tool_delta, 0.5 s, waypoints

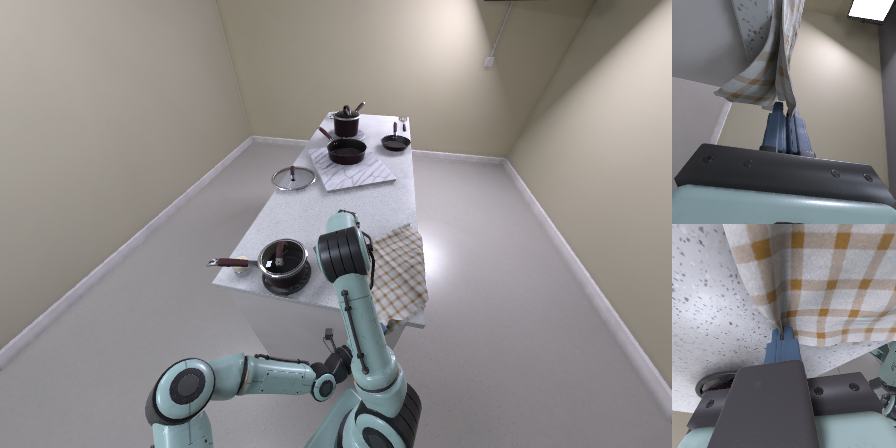R -4 706 487, -15 98 -15, 67 -1 -74, 3. L 136 698 266, 79 11 60, 9 -99 7, 5. Camera 1623, 0 69 72, 100 0 0

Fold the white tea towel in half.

R500482496501500500520 L509502501501500499495
